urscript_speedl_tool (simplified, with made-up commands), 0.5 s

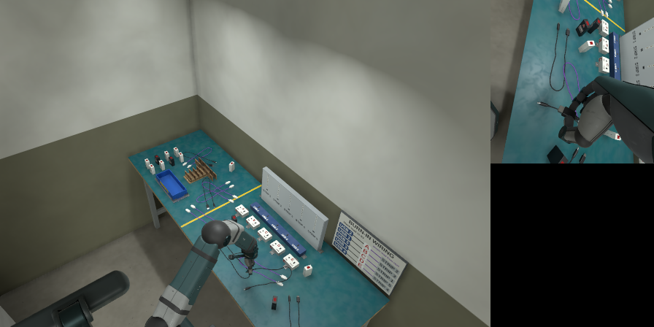R 46 1464 929, 13 90 -43, 5 42 90, 6, tips 18 28 106, 19 55 108, 7 44 67. Base. Camera 1617, 1 65 76, 100 -1 0

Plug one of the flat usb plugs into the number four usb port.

speedl(in_tool([-0.007, 0.015, -0.006, -0.23, 0.27, 0.57]), a=5)
rq_move(248)
set_thumb([0.000, 0.000, 0.000])
set_index([0.000, 0.000, 0.000])
set_middle([0.000, 0.000, 0.000])
set_base([0.000, 0.000, 0.000])
